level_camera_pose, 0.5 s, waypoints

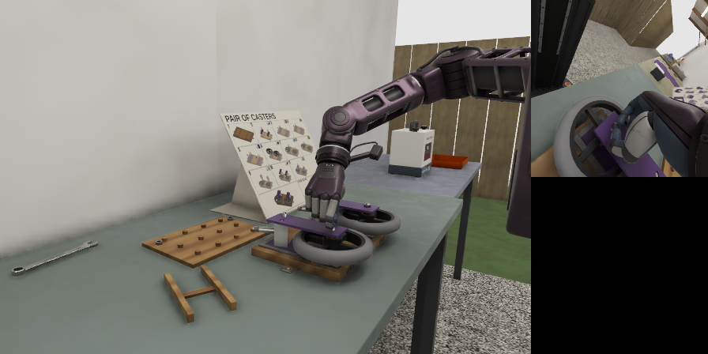R 122 229 638, 1 100 1, -36 1 -93, 3, tips 15 26 90, 15 48 91, 5 37 59, -8 34 52, -17 33 47. Base. Camera 307, 0 21 98, 100 -1 0
R531557409501600501464501407003t500500500i500500500m500500500r500500500l500500500 B500500500

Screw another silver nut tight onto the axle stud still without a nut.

R531557410500600500410500456000t500505498i501493496m500500496r500500496l500500496
